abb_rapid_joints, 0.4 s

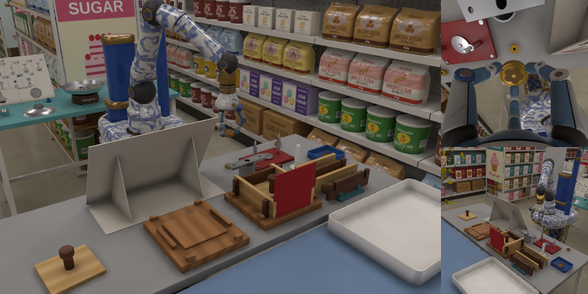R joints -6 16 22 111 -7 55 159, 428 170 152, 0 0 -100, -61 -79 0, 46, tips 0 -32 146, 26 15 146, -27 16 146. Torso joints 508. Base. Camera 1561 -616 700, -76 51 -41, 56 83 -1
MoveAbsJ [-5.5,16.0,22.3,110.9,-7.2,54.6,159.1], vmax, fine, tool0;
g_MoveTo 46.3;
Set_thumb [0.0,-32.1,145.9];
Set_index [26.0,14.8,146.1];
Set_middle [-27.1,15.9,145.9];
Set_torso [507.6];
Set_base [0.0,0.0,0.0];

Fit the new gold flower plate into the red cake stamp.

MoveAbsJ [-18.0,28.7,23.2,92.0,-11.7,61.7,166.5], vmax, fine, tool0;
g_MoveTo 31.3;
Set_thumb [0.0,-24.6,143.5];
Set_index [15.0,9.6,142.1];
Set_middle [-15.5,9.8,141.9];
